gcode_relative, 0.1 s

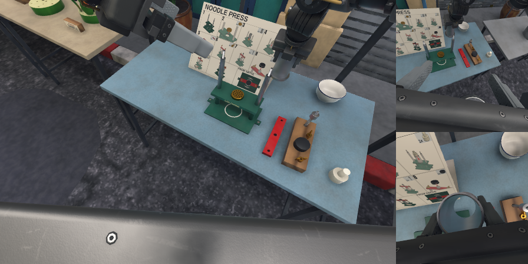R 700 -280 238, 38 -19 -91, -46 -89 0, 60. L 402 40 512, 38 -67 -64, -86 -50 2, 110. Base. Camera 119 4 669, 52 3 -85, 6 -100 0

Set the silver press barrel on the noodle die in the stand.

T1 G91 G1 X-3.0 Y22.4 Z4.9 A-0.1 B0.0 C1.7 S49.8
